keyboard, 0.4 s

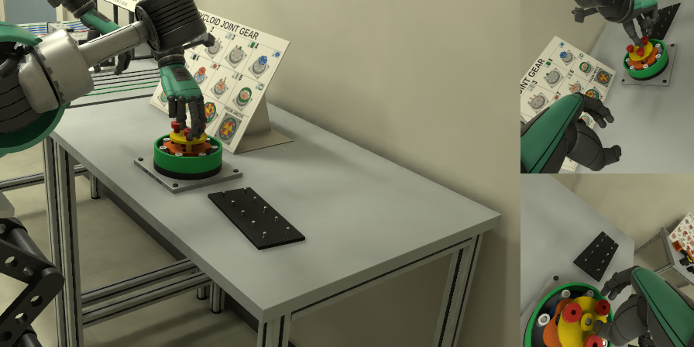R -121 506 1326, 1 100 0, 52 0 -85, 39, tips 14 20 124, 24 73 126, 6 75 125, -10 40 61, -21 39 56. L -339 447 1546, 0 100 0, -100 0 10, 36, tips 15 -21 125, 24 -72 126, 6 -72 125, -10 -40 66, -21 -39 59. Base. Camera 1469, 3 41 91, 100 -7 0

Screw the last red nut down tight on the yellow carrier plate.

R> d1 r24 s6 q5 x2 middle 0 -1 0 ring 0 0 3 little 0 0 1
